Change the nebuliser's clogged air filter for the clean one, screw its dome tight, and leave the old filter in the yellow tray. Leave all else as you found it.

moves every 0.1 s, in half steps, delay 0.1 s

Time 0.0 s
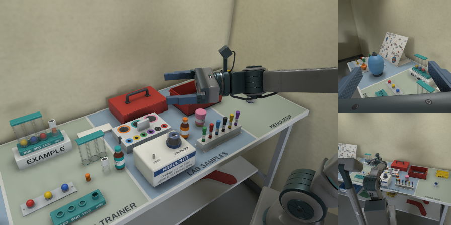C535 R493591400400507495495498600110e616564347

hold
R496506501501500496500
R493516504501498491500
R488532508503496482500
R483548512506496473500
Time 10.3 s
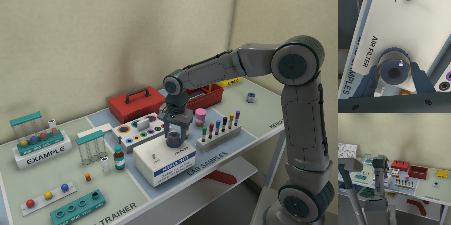C535 R502663432500600499403500525052e567565387

R494500500502382499500
R494500500502382499500
R495500497502382499500
R495500497502382501500
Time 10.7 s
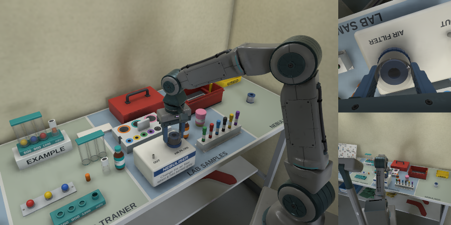C535 R501663431500600499419500441052e568565390

R496500495502382501500
R496500495502384501500
R498500494502384501500e512500513
R500500494502382501500
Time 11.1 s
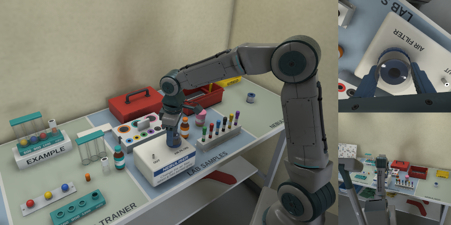C535 R500662430501600499493499400052e569566393

R501500496502382501500
R503500495502384501500
R503500497502384501500
R503500497501382502500
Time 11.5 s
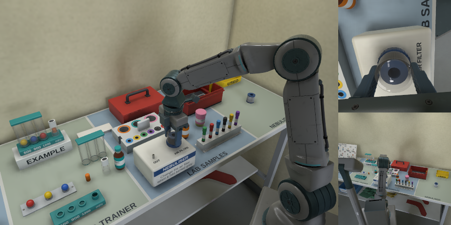C535 R500662429501600500572499431052e572566395

R506500498501382502500
R506500498501384502500e520504517
R504500501501392502500
R502500501501430502500
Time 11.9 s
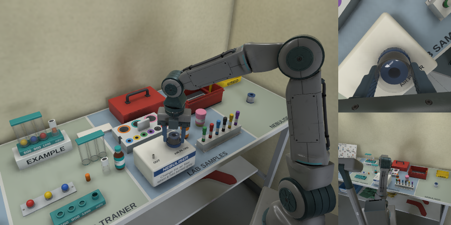C535 R502662429501600500600499509052e575567398

hold
hold
hold
R500500500501502502510
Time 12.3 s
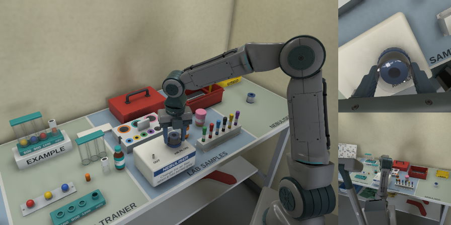C535 R502662429501600500598499520052e576567399

R498500501501512502509
R498500499501550502500
R496500499499588502500
R494500502498606501500
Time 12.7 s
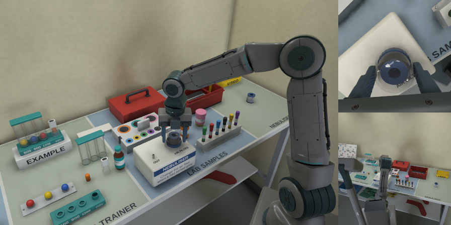C535 R501662429500600500599500485061e574566397

R495500504500610500500
R495500504500612500500
R497500503500612500500
R497500505500610500500
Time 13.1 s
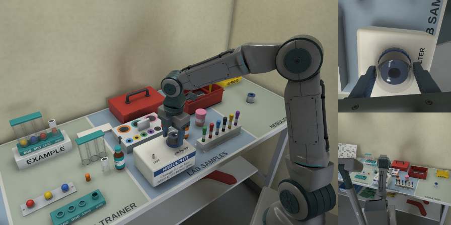C535 R500662430500600500546500411061e571566394

R497500505500610500500
R499498504498610501500
R502500506498610501500
R502500506500612500500
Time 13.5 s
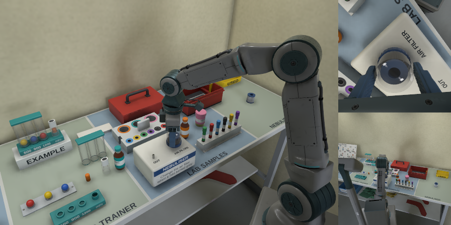C535 R500662431500600499477499403061e569565391

R502500506500612500500
R503498503500610500500
R505500503500610500500
R505500503500610500500
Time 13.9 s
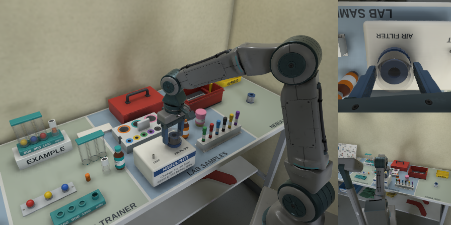C535 R501662431500600500412500452061e568565389

R505500503501610502500e501498496
R506500500501610502500
R508500500498612501500
R505500496498610501500
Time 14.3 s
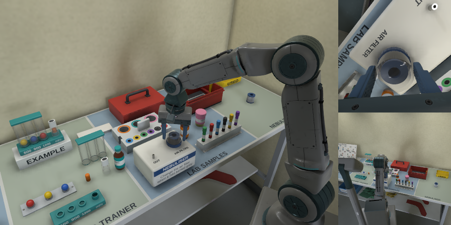C535 R502662432500600500405500532061e568564387

R503500497500610500500
R505500494500610500500
R503500495498608501500
R503500497498590501500
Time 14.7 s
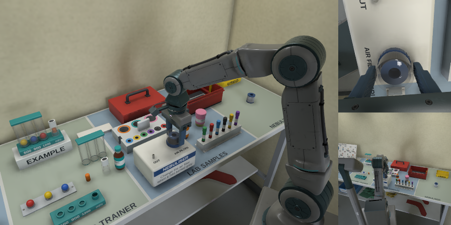C535 R503662431500600500458500591061e567564384

R501500498500566500480
R501500498500538500500
R500500500500508500500
R499498502502456499500
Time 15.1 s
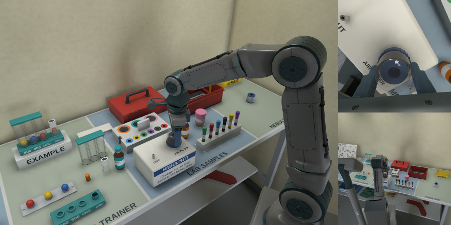C535 R503662430500600500488500599052e567564383

R497498505502408499500
R495498506502386499500
R495498504502382499500
R495498504502382499500
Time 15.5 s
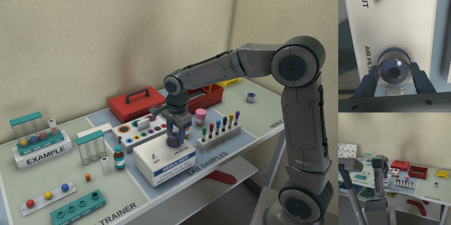C535 R502662431500600499423501563052e567564385

R494498502502384499500
R494498500502384501500e509502514
R494498500502382501500
R495498497502382501500
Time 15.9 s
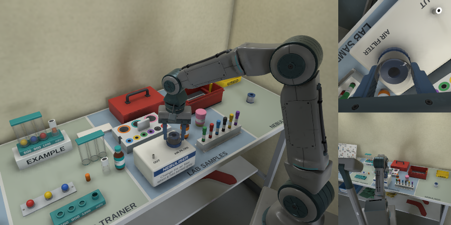C535 R501662432501600499402500481052e568565389

R495498497502382501500
R496498495502382501500
R496498495502384501500
R498500494502384501500
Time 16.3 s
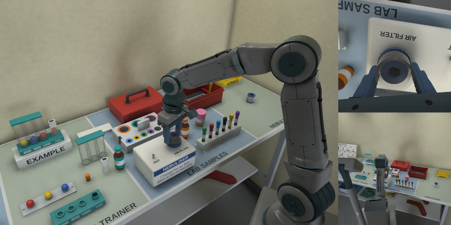C535 R500662431501600500451500413052e569565391

R500500494501382502500
R500500494502382499500e514500512
R503500495502382499500
R503500495501384502500
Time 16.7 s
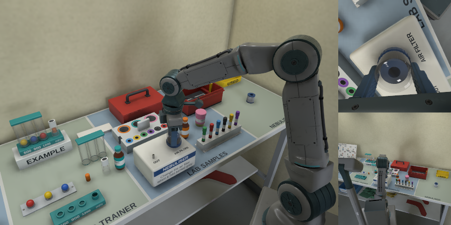C535 R500662430501600500536499407052e571566393

R505500496500384500500
R505500496502382499500
R506500498501382502500
R506500500500384500500
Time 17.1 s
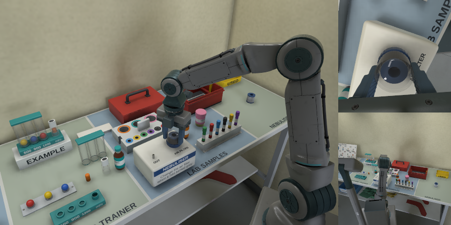C535 R501662429501600500595499468052e573566396

R506500500501392502500e518504518
R502500501501432502500
R501500502501474502500
hold
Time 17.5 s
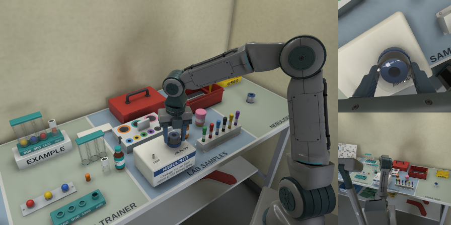C535 R502662429500600500598500520052e576566398

hold
R501500502501502502510
R499500502501512502509
R496500501501550502500
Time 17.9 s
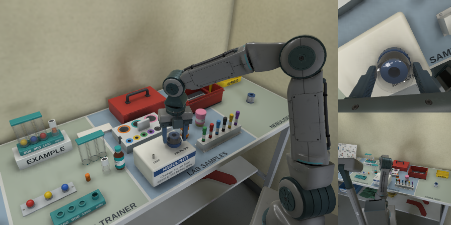C535 R502662429500600500599500517062e576566398

R494500500500590500500
R494500500500608500500
R496500501500610500500
R496498501500610500500
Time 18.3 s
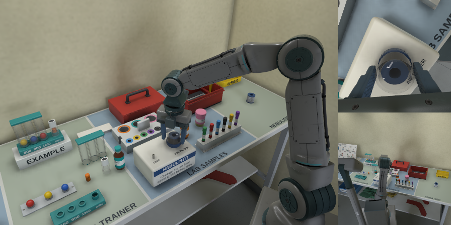C535 R501662429500600500584500446061e573566395

R497498503500610500500
R497500505500610500500
R498500507501612502500
R498500507501612502500
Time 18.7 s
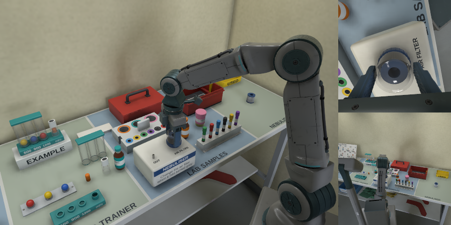C535 R500662430500600500517500401061e570565392

R501500504498610501500
R501500504498610501500
R502500506500610500500
R504500505500610500500
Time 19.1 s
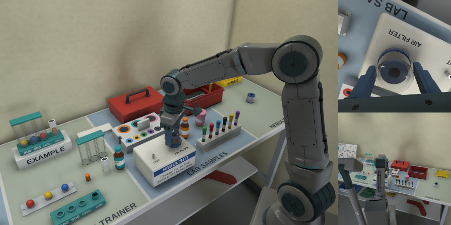C535 R500662431500600500439500420061e568565390

R506500505500610500500
R505500503500612500500
R504500501499612502500e501498496
R506498500499610502500
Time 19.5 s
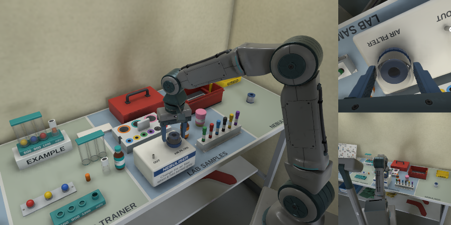C535 R501662432500600500400500502061e568565388

R508498500500610500500
R505500496500610500500
R503500497498610501500
R505500496498610501500
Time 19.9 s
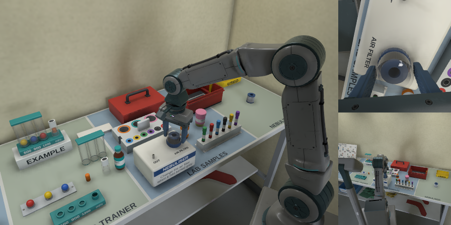C535 R502662431500600500426500567061e567564385

R503500495500608500500
R500500494500590500500
R501500498500566500480
R502500499500538500500
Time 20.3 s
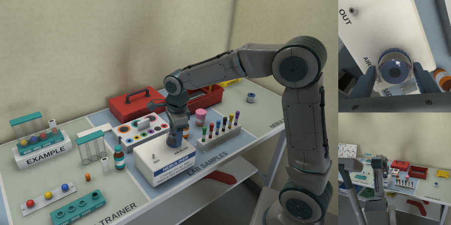C535 R503662430500600500483500599060e567564383

R500500500500508500500
R499500502500456500500
R499500504500410500500
R497500505500390500500
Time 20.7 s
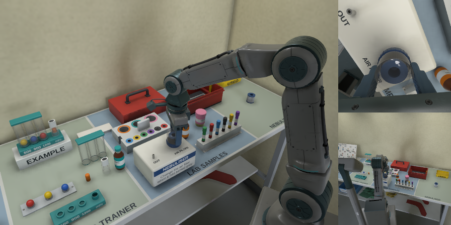C535 R503662431500600500457500590052e567564384

R497500503502386499500
R495500504502386499500
R494500502502386499500
R494500502502384499500e507502517
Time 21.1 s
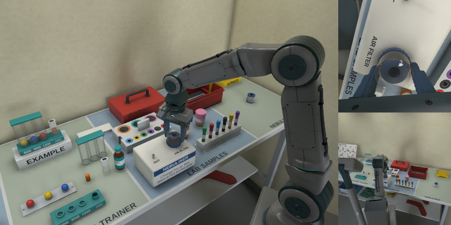C535 R502662432500600500404500528052e567564386

R494500500502384499500
R496500499502386499500
R495500497502386499500
R495500497502384501500
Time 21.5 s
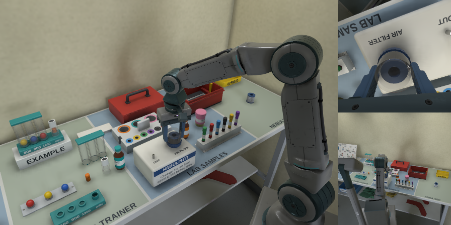C535 R501662431500600499416500446052e568565389

R496500495502384501500
R496500495502386501500
R498500494502386501500
R500500494502386501500
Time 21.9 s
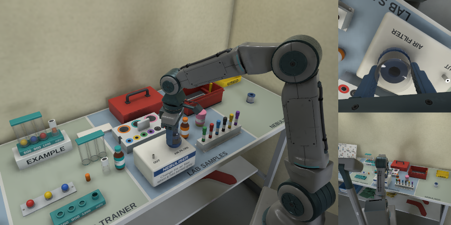C535 R500661430501600499486499401052e569565391

R501500496502386501500e514502510
R503498495502386501500
R503498495502386501500
R503496497502386501500
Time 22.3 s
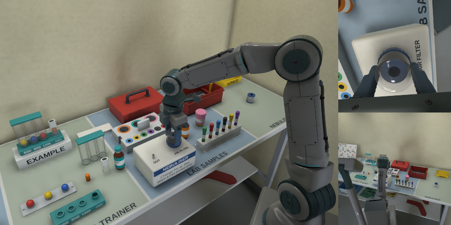C535 R500661429501600499566499425052e572566394

R505496496501384502500
R506494498501384502500
R504494499501394502500e517500514
R504494499501434502500
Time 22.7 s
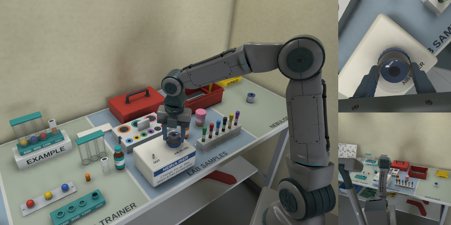C535 R501660429500600500600500505052e575566396

R502500501500476500500
R500500500
hold
R500498500
R500490500
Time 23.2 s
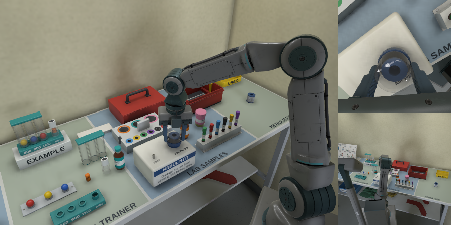C535 R502660429500600500600500509052e575566396

R500480500
R500462500
R499448498
R494442494500496500500
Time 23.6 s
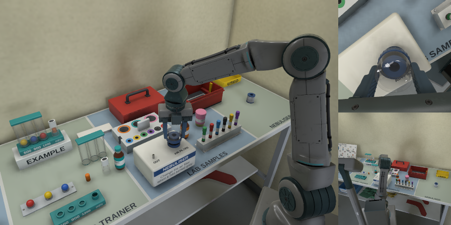C535 R501653429500600500600500509052e577564393

R485446484500492500500
R467460466500488500500
R451476450500482500500
R439488437500478500500
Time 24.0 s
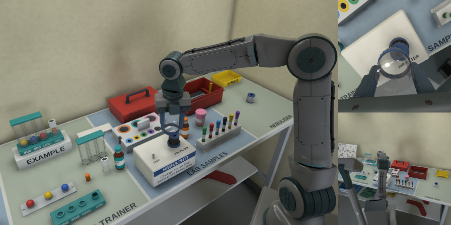C535 R495644422500600500598500518052e575564391

R432496429500476500500
R430500427500474500500
R430504427500474500500
R431516431498478501500
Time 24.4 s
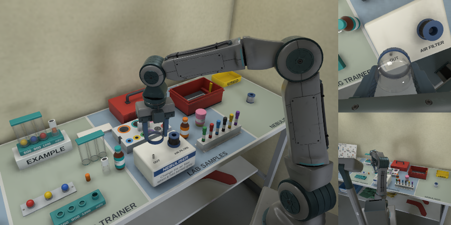C535 R482643408500600500594499534052e565568395

R436530436498480501500
R445550444500482500500
R454564451501484502500
R465578467501488502500
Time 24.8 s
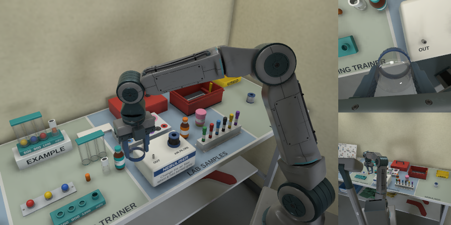C535 R469652395501600500588499548052e553574399

R479586479500492500500
R489590491e468530525
R497590497
R500582500499498502500
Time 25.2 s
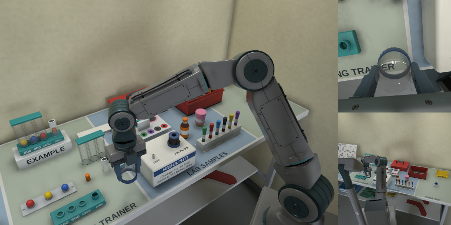C535 R465671391501600500585499552052e545580403

R500572500
R500554500
R500536500
R501520502
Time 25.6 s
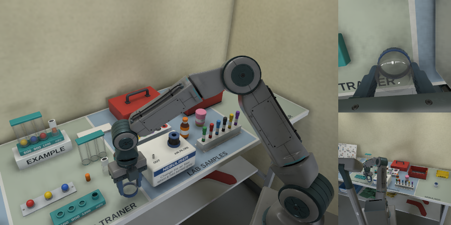C535 R465685391500600500585500553052e541584405

R501510502
R500504500
hold
hold
R500504500500500500514
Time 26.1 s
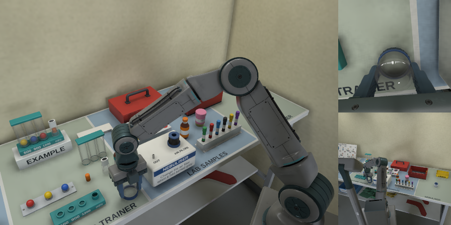C535 R465686391500600500585500553052e540585405

R500500500500500500515
R500492500
R502480499500500500504
R500462500
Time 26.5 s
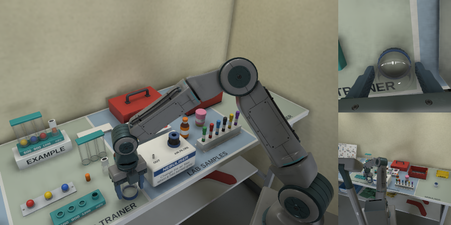C535 R465685391500600500585500553071e541584405

R500440500500500500504
R504418505501500502500
R507406510503502503500
R516404518508502506500
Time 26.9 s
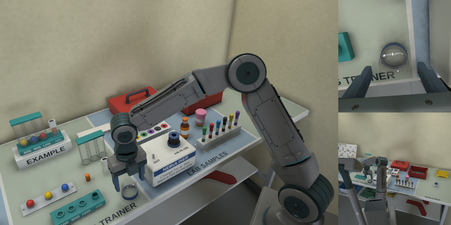C535 R465671392499600501585500553075e547578402

R523410526513504509497
R533422538521506513500
R542438550526506515500
R551458558531508518500
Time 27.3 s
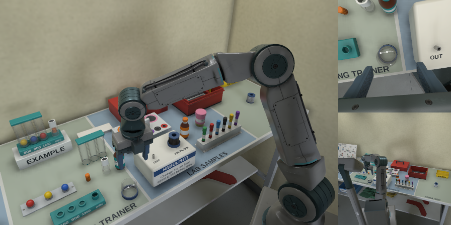C535 R471653399492599513587501550072e562568392

R559474562536510520500
R562486560537510520500
R566492559537510518500
R568496557539510517500
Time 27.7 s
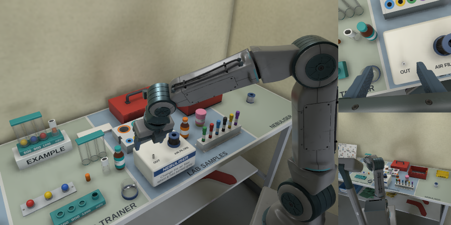C535 R483648412479590539590502544072e577560374

R568498552540510515500
R565500543538508514500
R560504538535508512500
R546504526526506509500
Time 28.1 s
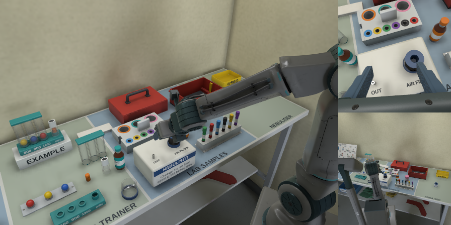C535 R498648422473573563592501538072e585559360

R530504516516504505500
hold
R505502503
hold
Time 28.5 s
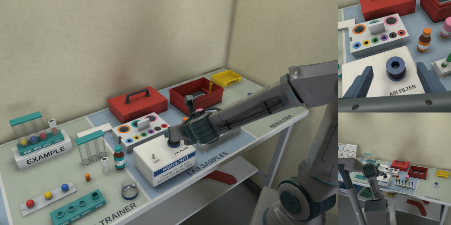C535 R503648425472565571593500536072e587559357

hold
R498510507502500499497
R494522514502500499489
R491538524
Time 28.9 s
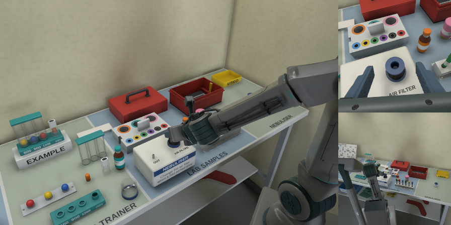C535 R503651427472564572593500536061e585559361

R490548528500500500493
R489546526
R492536523
R495524516
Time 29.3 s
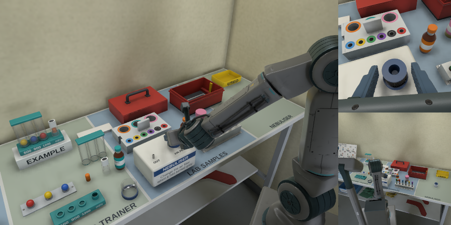C535 R501660432472564572593500536054e578560375

R497514509
hold
R500500500500500500497
R501500502500500500481
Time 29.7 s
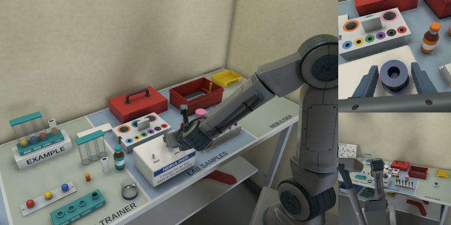C535 R500662433472564572593500536051e576561378

hold
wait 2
R500494500500500500496
R500486500
R500470500
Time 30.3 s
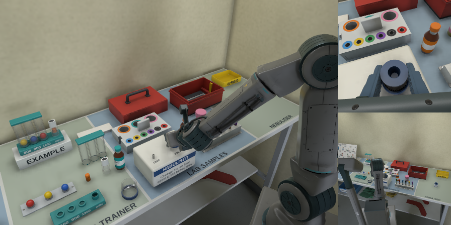C535 R500661434472564571593500536038e577561377

R498456501
R490446507500496500500
R477440513500488500500
R460446525500478500500
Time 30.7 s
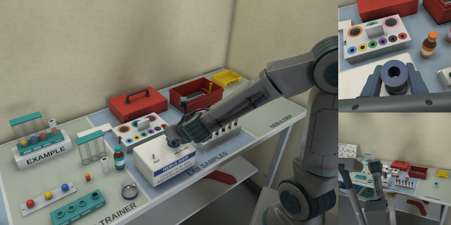C535 R499652435471564571592500538038e582559369

R444458536501470502500
R438472542501466502500
R440480537500466500500
R456486528500474500500
